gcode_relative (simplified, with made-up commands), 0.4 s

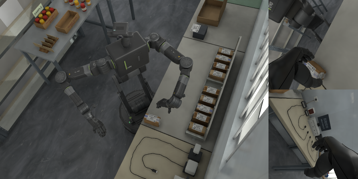R 373 -482 193, 48 -31 -82, 74 64 20, 69, tips 15 5 124, 21 89 125, 4 89 125, -12 90 121, -27 91 109. L 453 41 180, 14 -14 -98, 97 20 11, 69, tips 15 -5 125, 21 -89 125, 4 -89 125, -13 -90 122, -27 -90 109. Base. Camera 1161 -369 1888, -50 15 -86, 47 87 -12

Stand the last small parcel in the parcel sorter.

T1 G91 G1 X0.0 Y0.0 Z0.0 A0.0 B0.0 C0.0 S69.4
T2 G91 G1 X-1.6 Y-12.6 Z-4.6 A-2.5 B7.1 C14.8 S69.2
